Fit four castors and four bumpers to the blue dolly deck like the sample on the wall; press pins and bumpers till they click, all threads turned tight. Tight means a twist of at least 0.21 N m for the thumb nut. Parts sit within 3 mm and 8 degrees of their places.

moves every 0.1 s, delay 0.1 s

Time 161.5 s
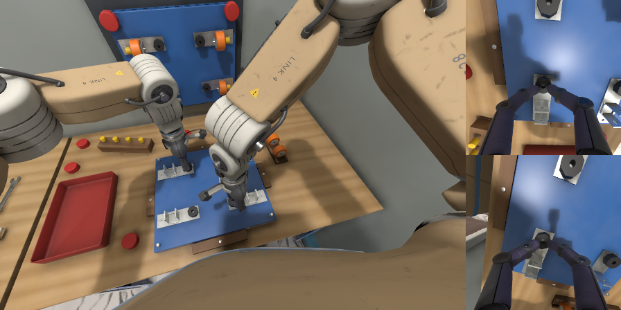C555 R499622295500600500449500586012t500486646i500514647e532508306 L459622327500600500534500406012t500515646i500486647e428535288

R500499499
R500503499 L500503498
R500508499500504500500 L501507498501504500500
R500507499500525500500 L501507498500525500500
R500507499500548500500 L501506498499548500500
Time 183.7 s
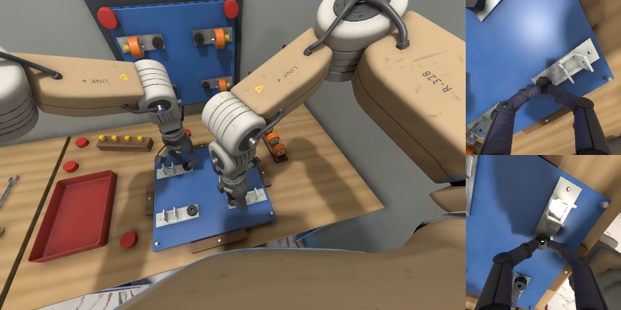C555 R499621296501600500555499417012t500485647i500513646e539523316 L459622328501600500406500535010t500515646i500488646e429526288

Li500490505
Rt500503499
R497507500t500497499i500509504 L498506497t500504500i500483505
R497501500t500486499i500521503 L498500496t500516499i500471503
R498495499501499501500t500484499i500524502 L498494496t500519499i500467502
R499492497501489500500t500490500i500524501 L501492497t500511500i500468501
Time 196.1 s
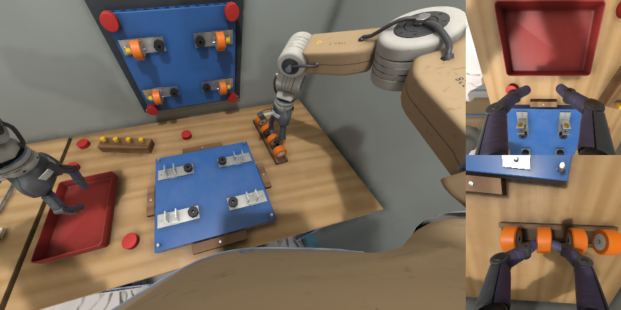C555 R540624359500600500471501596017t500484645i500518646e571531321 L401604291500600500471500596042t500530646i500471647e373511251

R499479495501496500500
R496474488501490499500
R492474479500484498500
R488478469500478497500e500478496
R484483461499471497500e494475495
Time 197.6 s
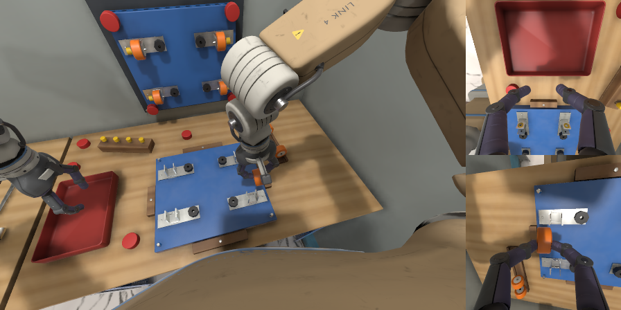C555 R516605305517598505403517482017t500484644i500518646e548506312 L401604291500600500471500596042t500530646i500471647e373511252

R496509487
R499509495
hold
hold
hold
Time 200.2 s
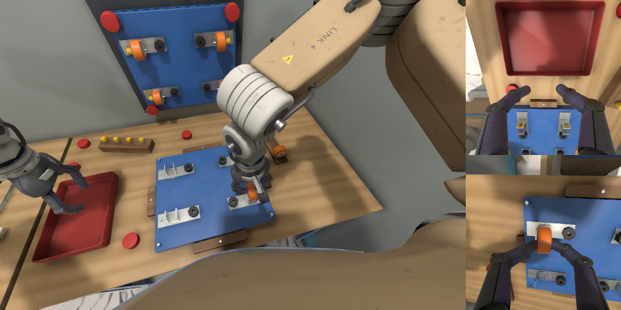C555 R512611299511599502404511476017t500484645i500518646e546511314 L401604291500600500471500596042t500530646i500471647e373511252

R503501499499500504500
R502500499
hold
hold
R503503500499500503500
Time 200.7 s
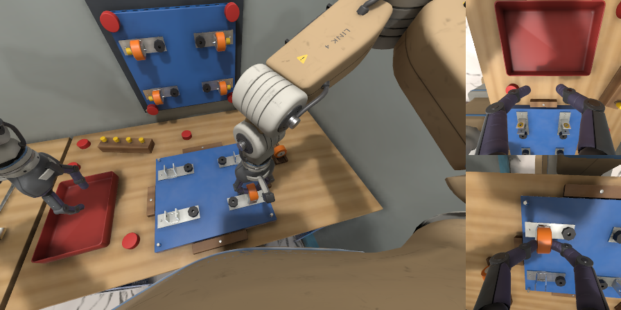C555 R513612299505600501403505476017t500484645i500518646e550512315 L401604291500600500471500596042t500530646i500471647e373511251

R504507500498500506500
R505510500499500506500
R504510499499500505500
R502508499
R502506500500500501500
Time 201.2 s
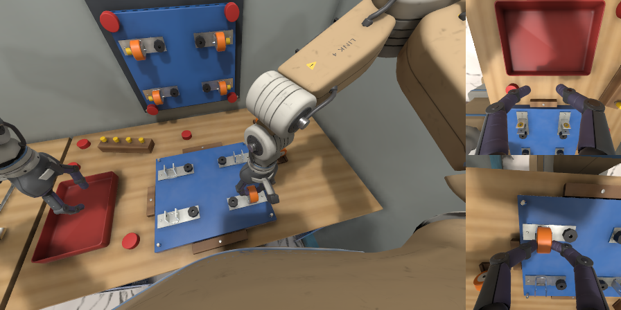C555 R514616299497600499403497476017t500484645i500518646e556516318 L401604291500600500471500596042t500530646i500471647e373511251

R501504499
R501502499500500501500i500445450
hold
hold
Rt500531482i500453466
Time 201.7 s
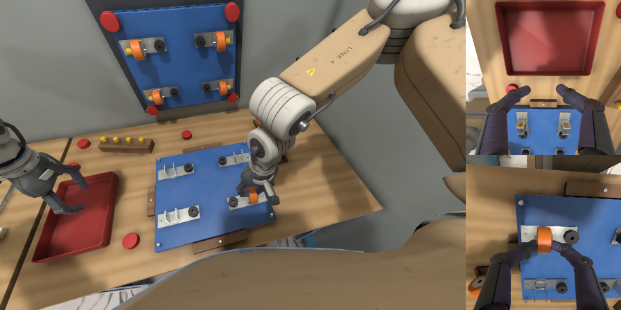C555 R514619299496600499403496476017t500484645i500518646e557518319 L401604291500600500471500596042t500530646i500471647e373511251

R501498499t500511496i500481493
Rt500499500i500501500
R501496499t500497500i500503500
R503488501500502500500t500496500i500504500
R505481505500505500500t500493500i500506500
R512484517500514499500e519487498
R520491528499525499500t500496501i500503500e527493499
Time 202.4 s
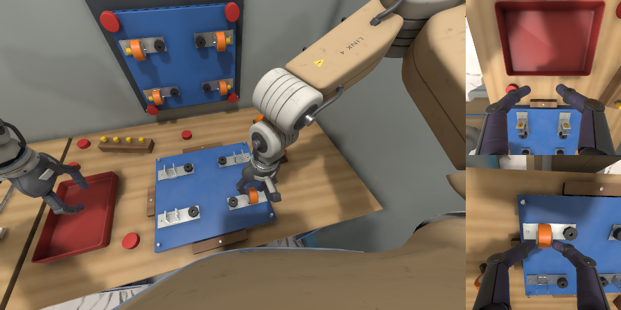C555 R515614300496600499402496479028t500478645i500523647e560515318 L401604291500600500471500596042t500530646i500471647e373511251

R525495535499535499500
R526497537500541499500
R525499536500544498500
R524499535500545498500
R525499536500544498500
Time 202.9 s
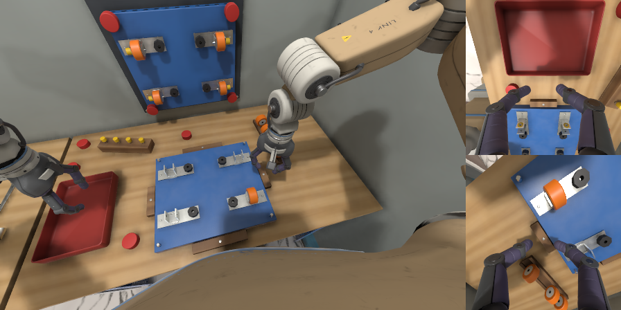C555 R527612318498600499409498542035t500474646i500526647e575515318 L401604291500600500471500596042t500530646i500471647e372511251

R526500537500544499500e515506499
R525501536501538499500e511504499
R523501533501530499500
R520503528501520499500
R516504524501511499500
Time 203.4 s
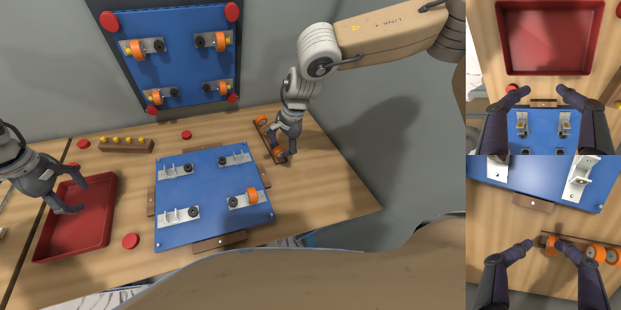C555 R540613338500600499461501592035t500474646i500526647e583518317 L401604291500600500471500596042t500530646i500471647e372511251

R511507516
R506509507
R503506501
hold
hold
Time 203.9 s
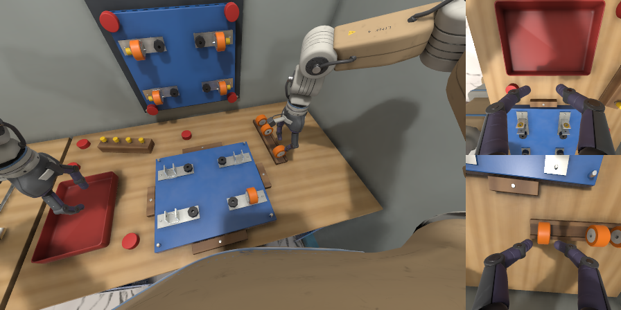C555 R545617345501600500470500595035t500474646i500526647e584521317 L401604291500600500471500596042t500530646i500471647e372511251

hold
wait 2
R500498499
R499498499
hold
hold
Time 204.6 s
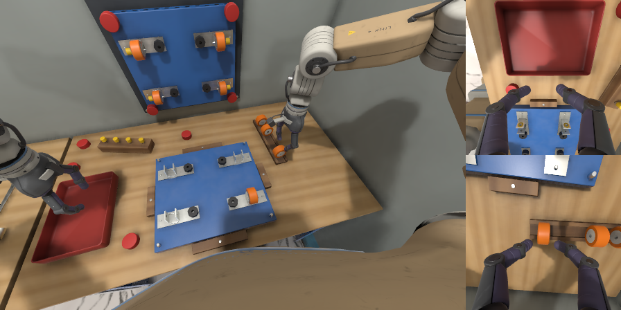C555 R544617345501600500470500595035t500474646i500526647e584521318 L401604291500600500471500596042t500530646i500471647e372511251

hold
R499504498500502501500
R498510498
R499511499500502501500e498514503
R500510499e501513502
R501508499
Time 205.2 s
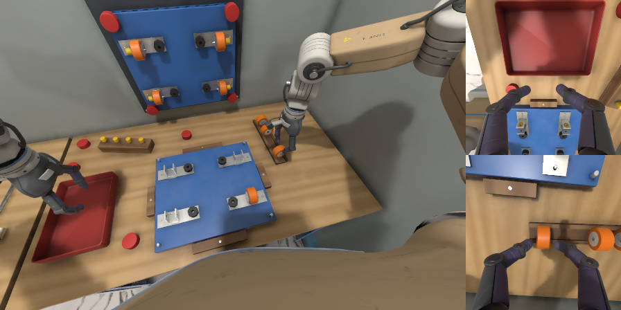C555 R544620345500600500472500596035t500474646i500526647e583524318 L401604291500600500471500596042t500530646i500471647e372511251

R501507498
hold
hold
hold
Rt500505500i500495500
hold
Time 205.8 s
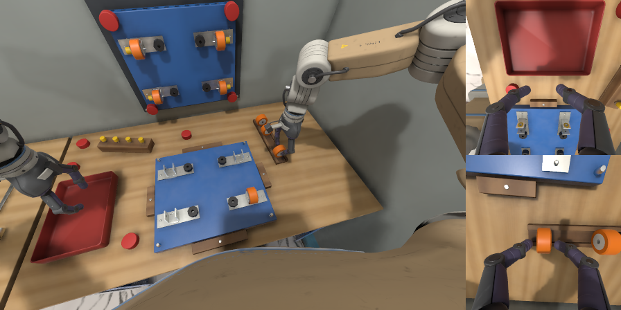C555 R544623345499600500473500596035t500474646i500526647e584526319 L401603291500600500471500596042t500530646i500471647e372511251

Rt500505500i500495500
Rt500505500i500495500
Rt500505500i500495500
Rt500503500i500498500
Rt500516493i500475489
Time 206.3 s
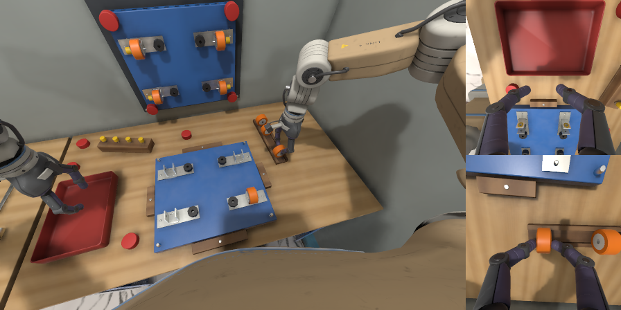C555 R544623345499600500473500596022t500481646i500520647e584526318 L401603291500600500471500596042t500530646i500471647e373511251

Rt500532481i500454470
Rt500542470i500445451
Rt500540471i500445452
R500494499500499500500
R500487499t500539473i500444452
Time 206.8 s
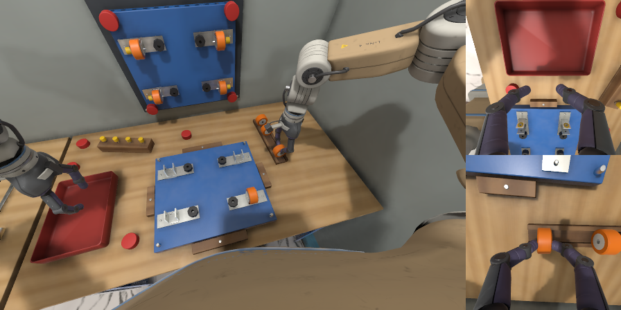C555 R544623345499600500473500596017t500485644i500519646e584526318 L401603291500600500471500596042t500530646i500471647e373511251

R494482498500493501500i500444451
R486481496500482502500
R477481494500470503500
R472483493500461505500
R471485493501457506500
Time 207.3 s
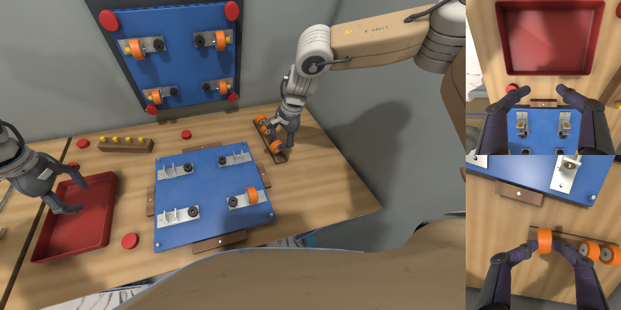C555 R538615344497600500449499586017t500485644i500519646e582521318 L401603291500600500471500596042t500530646i500471647e372511251

R472488493502455506500e484488500
R471488494503454506500
R471488494503455506500
R471488493504458506500
R472489493504463506500
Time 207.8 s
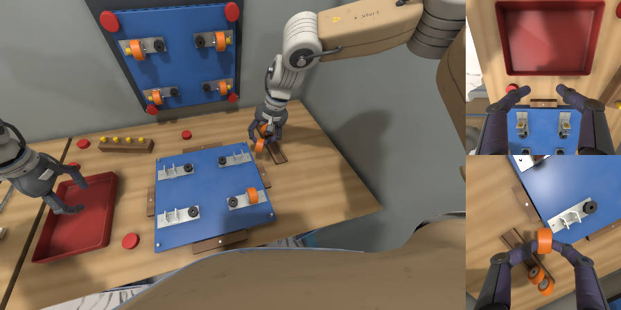C555 R522609341488599497403489521017t500485644i500519646e574516318 L401604291500600500471500596042t500530646i500471647e373511251

R473491493503473505500
R473493493502484503500
R478499495501493502500e480500500
R488506496
R496508498
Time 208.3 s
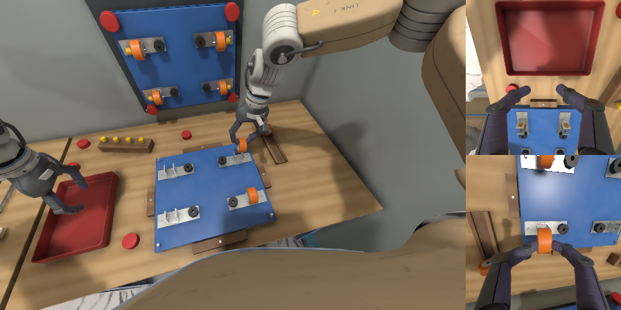C555 R507606338483598495404482477017t500485644i500519646e565514318 L401604291500600500471500596042t500530646i500471647e373511251

hold
hold
hold
hold
hold
Rt500538474i500444450
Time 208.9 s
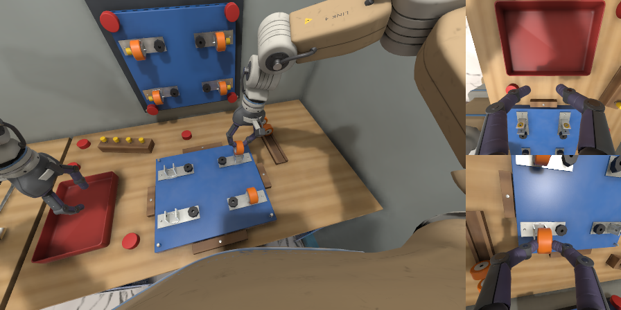C555 R506608338482598495404481477017t500485644i500519646e564515318 L401604291500600500471500596042t500530646i500471647e373511251

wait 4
R502499499
hold
hold
hold
R504500499500500502500
R506502499500500504500
R505502499
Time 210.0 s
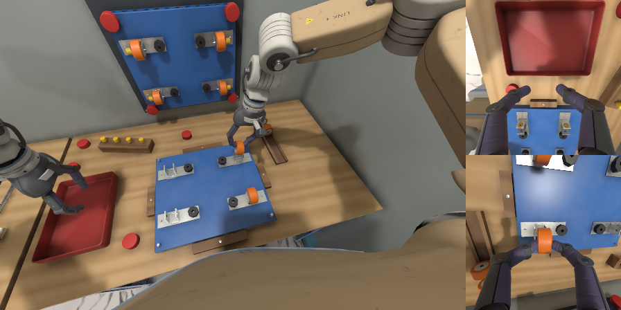C555 R506609338481598495405481477017t500485644i500519646e565516318 L401604291500600500471500596042t500530646i500471647e373511251

R503502499
R503502500
hold
R501501499500500498500
R500502499501500496500
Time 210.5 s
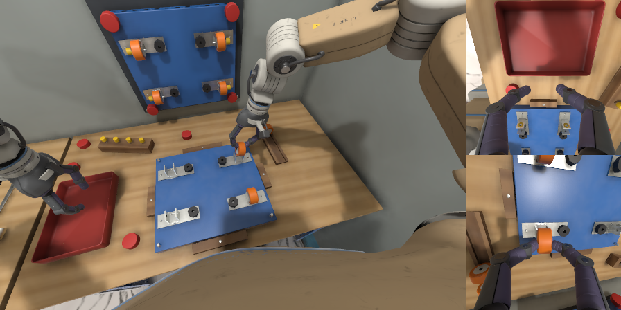C555 R507610338479598495405478477017t500485644i500519646e568517319 L401604291500600500471500596042t500530646i500471647e373511251

R499502498501500494500
R499502498502500494500
R500501498501500496500
R501500499501500498500
hold
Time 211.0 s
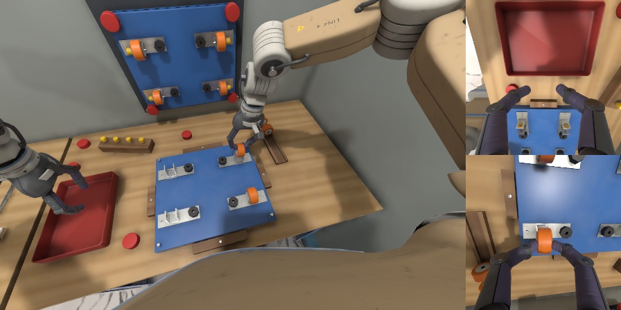C555 R507612338486599496404486477017t500485644i500519646e561517318 L401604291500600500471500596042t500530646i500471647e373511251

hold
R500504499501500497500
R499508498501500494500
R499510498501500494500
R499509499501500495500t500537475
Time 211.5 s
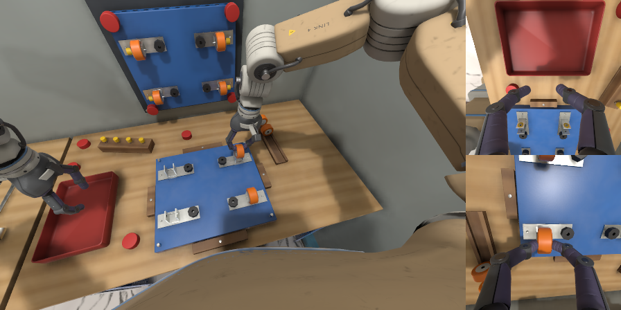C555 R506614338491600497403491477017t500485644i500519646e557518318 L401604291500600500471500596042t500530646i500471647e373511251

R500508499
R501506499501500499500
R501504499
R501503499
hold
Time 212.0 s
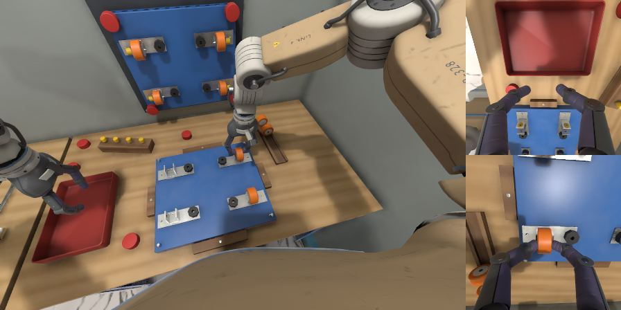C555 R505618338496600498403495477017t500485644i500519646e552520318 L401604291500600500471500596042t500530646i500471647e373511251

hold
hold
R502498499t500521490i500464480
R502497499t500500501i500499500
Rt500498500i500502500
R501496499t500496500i500503500
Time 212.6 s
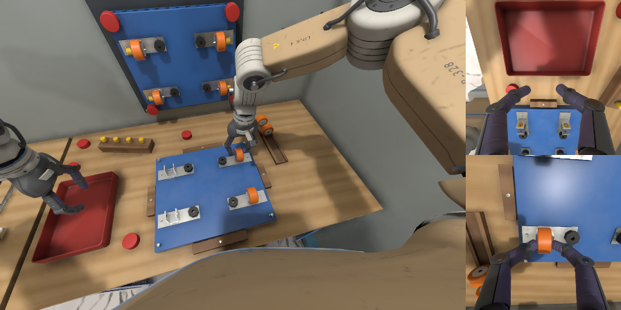C555 R505618338496600498403495477021t500483645i500520647e552521318 L401604291500600500471500596042t500530646i500471647e373511251

R501491499t500494500i500504500
R501485499t500493500i500504499
R502484498t500495501i500503500
R501485498
R501490499
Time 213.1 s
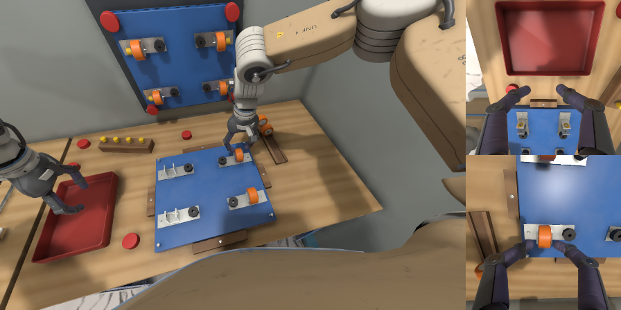C555 R505613337496600499403495477034t500475646i500525646e553517318 L401604291500600500471500596042t500530646i500471647e373511251

Rt500499500
hold
hold
B500500503
B499500513
B498501527
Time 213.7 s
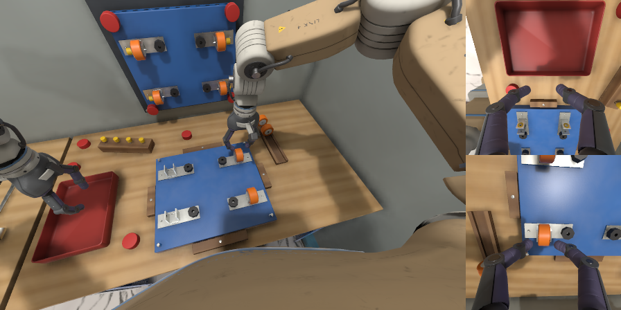C555 R505611337496600498403495477035t500474646i500526647e553516317 L401604291500600500471500596042t500530646i500471647e373511251

B497501541
B496501553
B495502564
B494502570
B494502574
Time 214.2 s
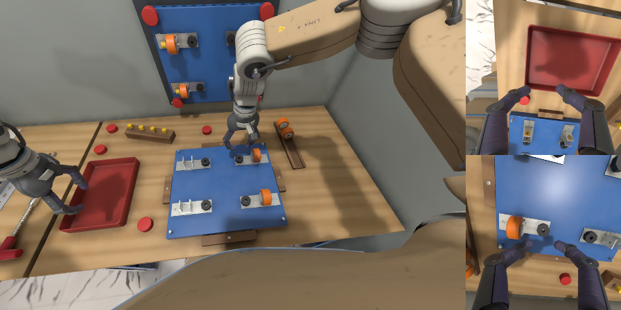C555 R505612337496600498403495477035t500474646i500526647e553516317 L401604291500600500471500596042t500530646i500471647e373511251

B494502574
B494502572
B495502565
B496502559
B497501546
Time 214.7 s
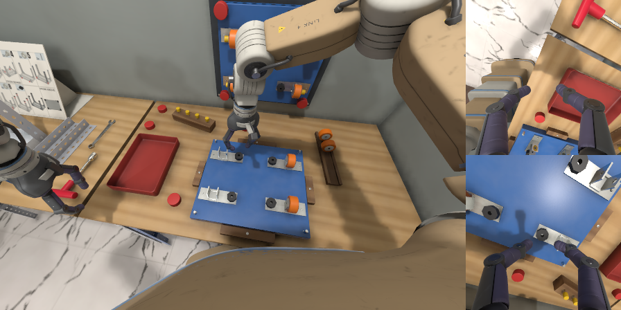C555 R506611337496600498403496477035t500474646i500526647e554516317 L401604291500600500471500596042t500530646i500471647e373511251

B497501534
B498501519
hold
hold
hold
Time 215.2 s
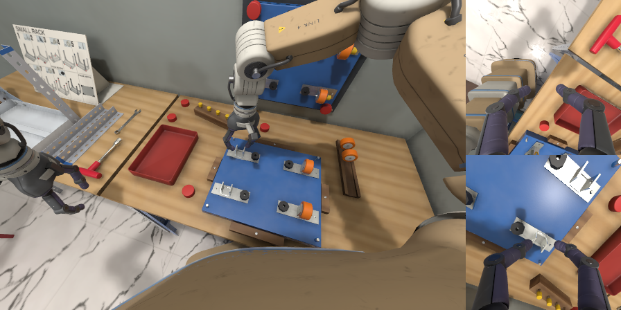C555 R506611338496600498403496477035t500474646i500526647e554516318 L401604291500600500471500596042t500530646i500471647e373511252

hold
hold
R512499499500504500500
R525499500500509500500
R538499500499515500500
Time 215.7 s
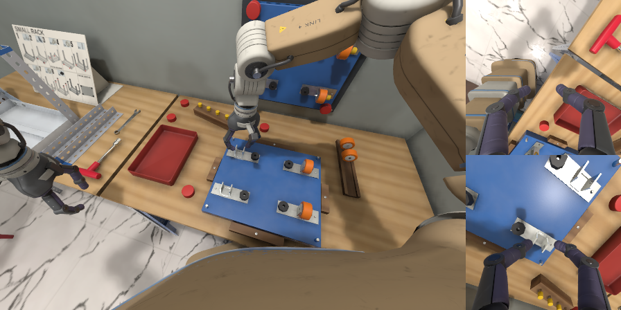C555 R507612338496600499402496479035t500474646i500526647e555516318 L401604291500600500471500596042t500530646i500471647e373511251

R547499501499521499500
R556499501499529499500
R562499501499536499500e552501495
R565499501499542498500e552502491
R564500501499545498500e549505488
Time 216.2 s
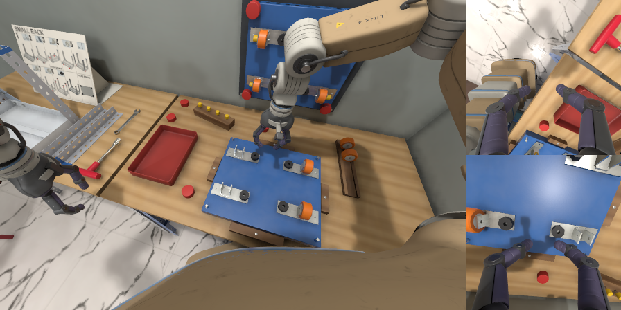C555 R533612338496600499403496524035t500474646i500526647e579516317 L401604291500600500471500596042t500530646i500471647e373511251

R564500501499546498500e547507485
R564499501499546498500e544507482
R564499501499546498500e542508479
R563500501500545498500e537509478
R564500501500543498500e533509477
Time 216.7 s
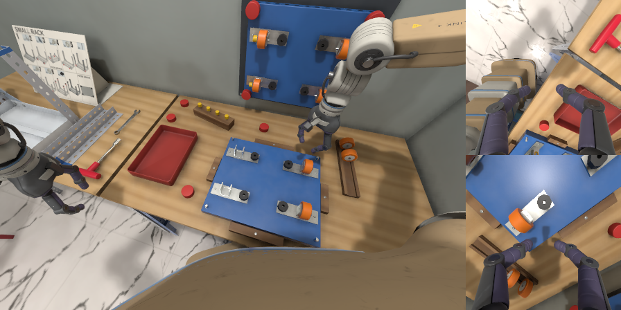C555 R567612339498600499454500589035t500474646i500526647e606520307 L401604291500600500471500596042t500530646i500471647e372511251

R563499501500538499500e528510478
R558499501500531499500e523509480
R551501501500524498500e516507485
R542502501500516498500e510506490
R532504501501508499500e506506494
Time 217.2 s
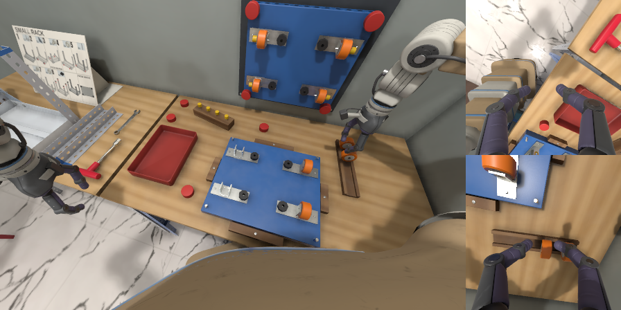C555 R599613340499600500518501598035t500474646i500526647e621525295 L401604291500600500471500596042t500530646i500471647e372511251

R521507500e502503498
R510508499e499504502
R503505499500500499500e498502503
hold
hold
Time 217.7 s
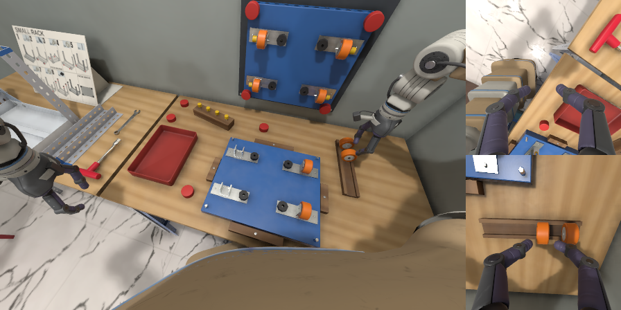C555 R609617341500600500526500597035t500474646i500526647e623527293 L401604291500600500471500596042t500530646i500471647e372511251

hold
hold
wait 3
R497498499
hold
R498498498
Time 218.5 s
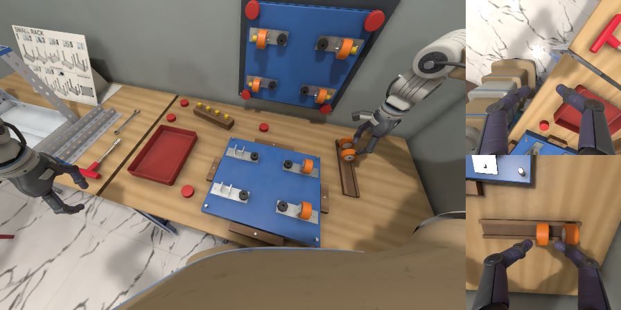C555 R609617341500600500526500597035t500474646i500526647e623527293 L401604291500600500471500596042t500530646i500471647e372511251

R499498498
hold
R499499499
R499503498500499500500
R500508497500498500500
R500511497
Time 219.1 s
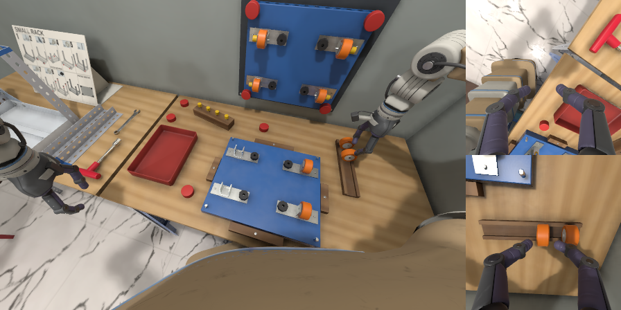C555 R608617341500600500525500597035t500474646i500526647e623527293 L401604291500600500471500596042t500530646i500471647e372511251

R500510498
R499508499
R499505499e500508502
R499502499e499506502
R500500498
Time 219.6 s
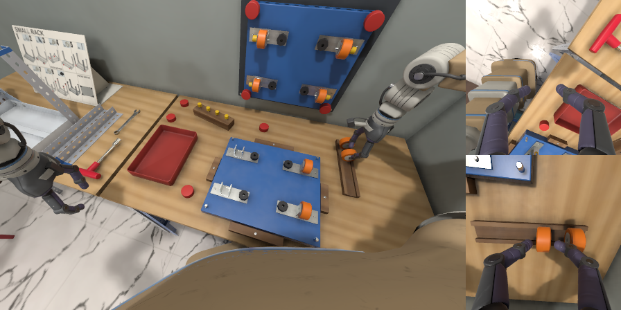C555 R608623340500600500524500597035t500474646i500526647e623531294 L401604291500600500471500596042t500530646i500471647e372511251

hold
hold
Rt500505500i500495500
hold
Rt500505500i500495500
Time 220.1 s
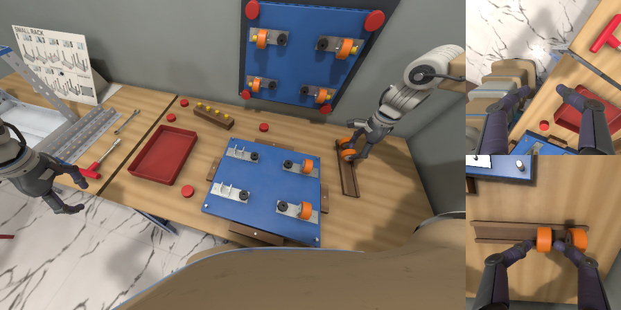C555 R609623340500600500524500597031t500476646i500524647e623531294 L401604291500600500471500596042t500530646i500471647e372511251

Rt500505500i500495500
Rt500505500i500495500
Rt500505500i500498500
Rt500516493i500476489
Rt500531482i500455470
R500497499t500540471i500444451
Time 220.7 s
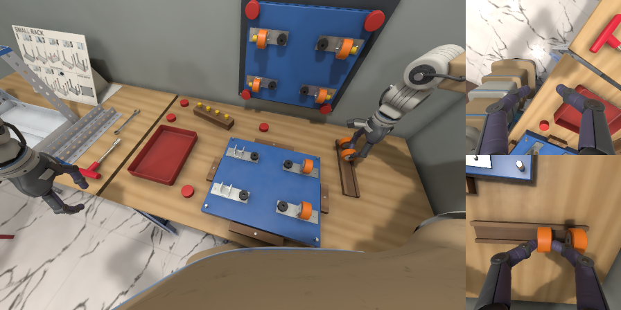C555 R609623340500600500524500597019t500483646i500519646e623531294 L401604291500600500471500596042t500530646i500471647e372511251

R500491499i500445452
R499483499501499500500i500444452
R498475498501497500500
R497469498500495501500t500538474
R494467497500493501500
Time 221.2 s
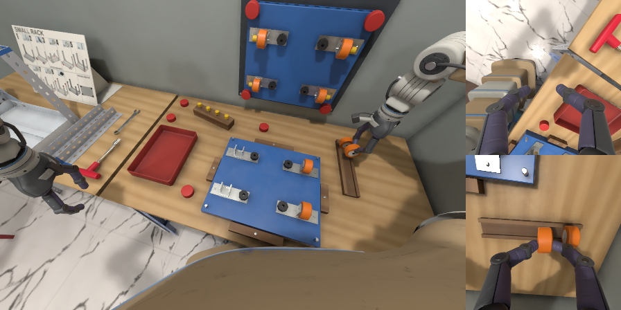C555 R608616340500600501521499598017t500485644i500519646e624529292 L401604291500600500471500596042t500530646i500471647e372511251

R488467495500492500500
R475469491500489501500
R463473487500486501500
R452482484501482502500e491482506
R444491481501479502500
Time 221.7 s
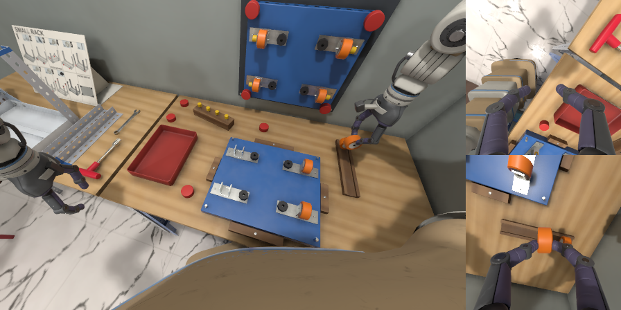C555 R596601337498600502501498600017t500485644i500519646e624523291 L401604291500600500471500596042t500530646i500471647e372511251

R441497480501477503500
R441499480501476503500
R440499479502475503500
R439499479502475504500e471487522
R440499480502474504500e466487523
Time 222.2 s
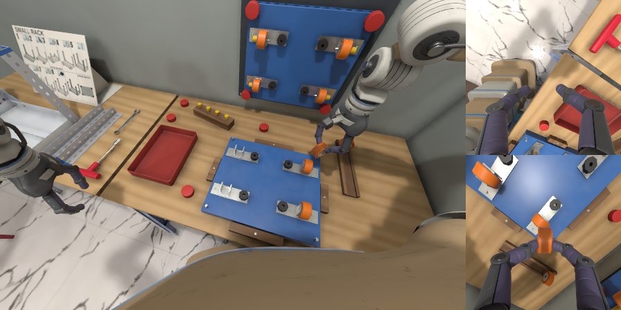C555 R565600327494600503459494591017t500485644i500519646e616517298 L401604291500600500471500596042t500530646i500471647e372511251

R439499479503474503500e462487524
R440499479503475503500
R439499479503475503500
R439499480503477503500
R439499479503478503500e445494516
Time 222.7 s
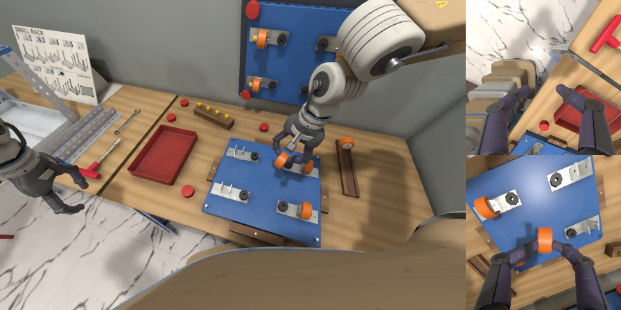C555 R533600317488599505422488562017t500485644i500519646e594511311 L401604291500600500471500596042t500530646i500471647e372511251

R442499480503480503500e445495510
R445500481503483502500e446497506
R449502482502486502500e449501503
R455504484502489502500
R466510488501493502500
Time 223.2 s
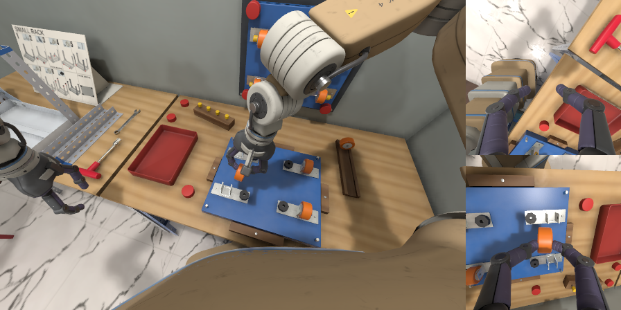C555 R504601308484599505407483534017t500485644i500519646e565508316 L401604291500600500471500596042t500530646i500471647e373511251

R478514491
R490514495
R498512498t500537475i500443451
R501507499
hold
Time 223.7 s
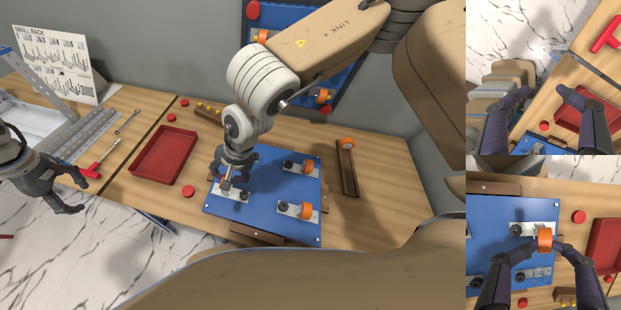C555 R495608305483598505406482530017t500485644i500519646e553514316 L401604291500600500471500596042t500530646i500471647e373511251

hold
hold
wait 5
R503499500
hold
R503499499
